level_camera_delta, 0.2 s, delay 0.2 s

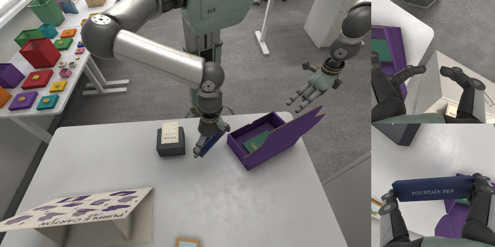R 27 627 358, 1 100 0, 69 0 72, 126, tips 0 -84 140, 23 82 142, 0 82 142, -23 81 142. L 457 620 524, 0 100 0, 90 0 44, 26, tips 0 22 129, 23 -102 129, 0 -21 130, -23 -102 129. Base. Camera 1566, -9 81 58, 99 11 0

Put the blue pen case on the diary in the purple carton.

R597498496499516500500t500521508i500488505m500488505r500490504 L500499500500500500501t500500501i500500501m500500500r500500500 B500500500
